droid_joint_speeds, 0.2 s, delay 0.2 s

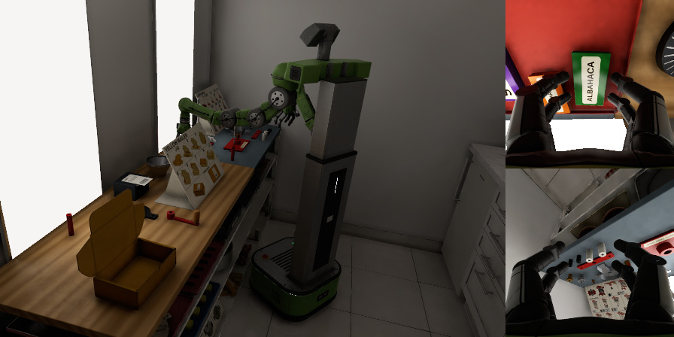R joints 4 -33 71 98 118 152 24, 452 -213 148, 36 0 -93, 0 100 0, 72, tips 18 -44 147, 18 44 147, -18 44 147, -18 -44 147. L joints 20 42 22 33 141 116 63, 647 404 32, 5 1 -100, -52 85 -1, 61, tips 18 39 147, 18 -38 146, -18 -38 146, -18 38 146. Torso joints 677. Base. Camera -1177 1506 848, 68 -62 -40, -65 -76 8

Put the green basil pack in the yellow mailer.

[0.00, 0.01, 0.00, -0.02, 0.00, 0.00, 0.00, 0.43, 0.000, 0.000, 0.000, 0.000, 0.000, 0.000, 0.000, 0.000, 0.000, 0.000, 0.000, 0.000, 0.00, 0.03, -0.04, -0.02, 0.02, -0.04, 0.02, 0.52, 0.000, 0.000, 0.000, 0.000, 0.000, 0.000, 0.000, 0.000, 0.000, 0.000, 0.000, 0.000, 0.000, 0.000, 0.000, 0.00]
